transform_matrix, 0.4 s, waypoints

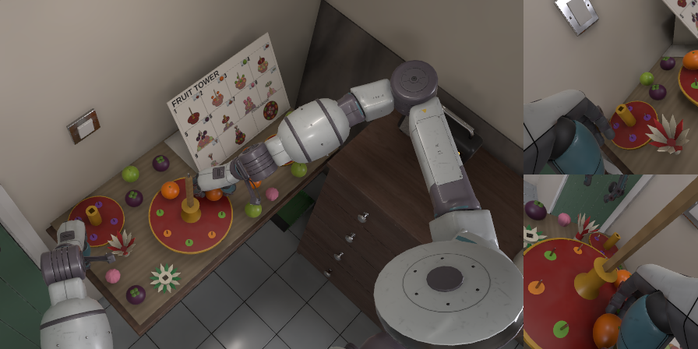R 717 -34 118, 12 -12 -99, 71 70 0, 51, tips 21 21 154, 30 93 155, 6 91 155. L 801 361 173, 0 0 -100, -91 42 0, 56, tips 21 -20 153, 29 -96 154, 6 -96 154. Base. Camera 193 463 1577, 28 -39 -88, -70 -71 9
right matrix: -0.690 0.714 0.120 0.717 0.704 0.700 -0.120 -0.034 -0.170 0.002 -0.985 0.118; gripper: 0.051; thumb: 0.021 0.021 0.154; index: 0.030 0.093 0.155; middle: 0.006 0.091 0.155
left matrix: -0.419 -0.908 0.000 0.801 -0.908 0.419 -0.002 0.361 0.002 -0.001 -1.000 0.173; gripper: 0.056; thumb: 0.021 -0.020 0.153; index: 0.029 -0.096 0.154; middle: 0.006 -0.096 0.154
base: 0.000 0.000 0.000

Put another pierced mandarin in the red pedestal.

right matrix: -0.690 0.714 0.121 0.717 0.704 0.700 -0.120 -0.034 -0.170 0.002 -0.985 0.120; gripper: 0.057; thumb: 0.021 0.019 0.154; index: 0.030 0.096 0.155; middle: 0.006 0.097 0.155
left gripper: 0.055; thumb: 0.022 -0.020 0.153; middle: 0.006 -0.095 0.154
